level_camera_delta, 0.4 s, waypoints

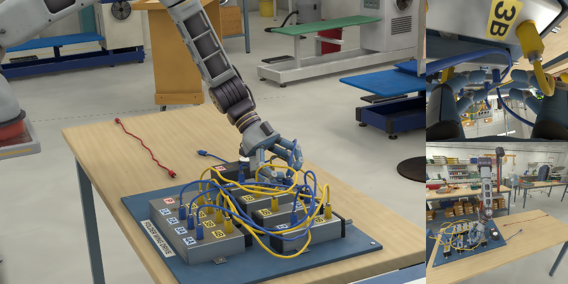R 131 592 1479, 49 73 -48, 75 -7 65, 37, tips 18 -24 130, 18 29 130, -18 28 131, -18 -25 130. Base. Camera 661, -2 31 95, 100 7 0

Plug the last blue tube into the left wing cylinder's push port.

R468466526499500500494t500501500i500495500m500496500r500501501 B500500500
